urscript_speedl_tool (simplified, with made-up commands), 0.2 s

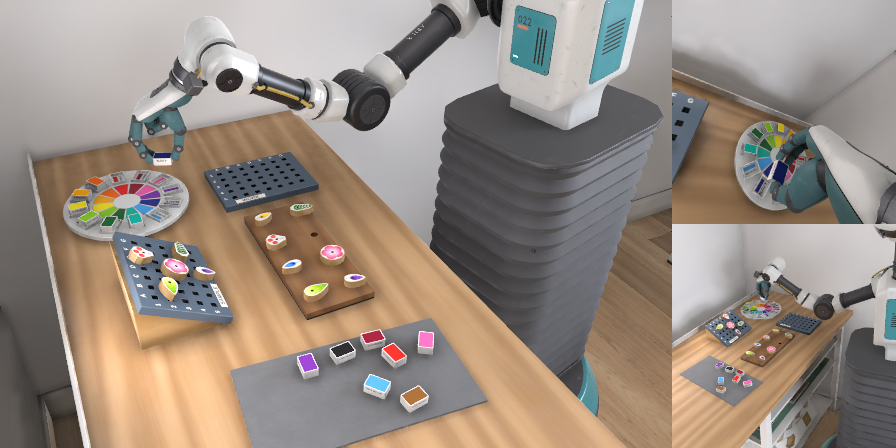R -307 567 999, 0 100 0, -100 0 -6, 28, tips 15 25 124, 24 68 125, 6 68 125, -10 43 56, -22 42 51. Base. Camera 703, 1 58 81, 100 -1 0

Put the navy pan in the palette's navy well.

speedl(in_tool([-0.075, 0.013, 0.081, 0.01, 0.00, 0.26]), a=5)
rq_move(220)
set_thumb([0.000, 0.000, 0.000])
set_index([0.000, 0.000, 0.000])
set_middle([0.000, 0.000, 0.000])
set_ring([0.000, 0.000, 0.000])
set_little([0.000, 0.000, 0.000])
set_base([0.000, 0.000, 0.00])
